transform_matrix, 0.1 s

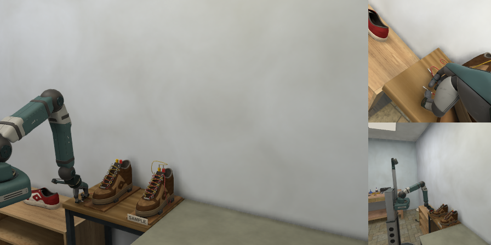R 522 168 -3, 0 0 -100, 95 31 0, 4, tips 17 33 106, 18 61 108, 7 44 74. Camera -510 -1370 876, 74 62 -25, 64 -77 0
matrix: -0.313 0.950 -0.002 0.522 0.950 0.313 -0.001 0.168 -0.001 -0.002 -1.000 -0.003; gripper: 0.004; thumb: 0.017 0.033 0.106; index: 0.018 0.061 0.108; middle: 0.007 0.044 0.074

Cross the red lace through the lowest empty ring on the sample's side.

matrix: -0.296 0.955 -0.002 0.525 0.955 0.296 -0.001 0.158 -0.001 -0.002 -1.000 -0.004; index: 0.018 0.060 0.108
